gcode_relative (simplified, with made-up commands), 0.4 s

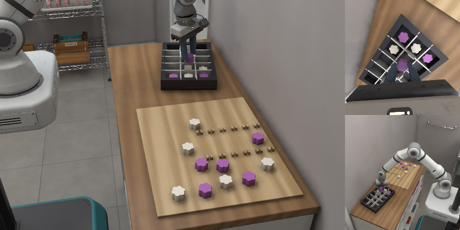R 623 160 95, 10 6 -99, -83 -55 -12, 31. Base. Camera 325 -1080 723, 15 80 -57, 98 -19 -1

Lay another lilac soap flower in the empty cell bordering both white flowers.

G91 G1 X-0.6 Y-3.6 Z-17.2 A0.5 B0.2 C0.5 S26.9
